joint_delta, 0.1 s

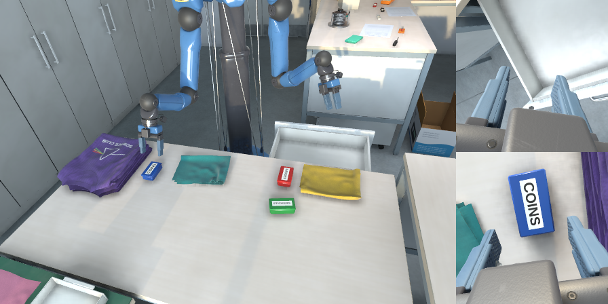R joints 30 15 105 2 -100 -5, 515 -457 905, 31 -14 -94, -41 -91 0, 78. L joints 33 -3 136 6 -103 -97, 414 402 957, 46 17 -87, -81 -33 -49, 50. Torso joints 667. Base. Camera 1588 -155 1713, -78 3 -63, 10 99 -8

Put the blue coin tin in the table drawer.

R501496478502529500500 B500500500
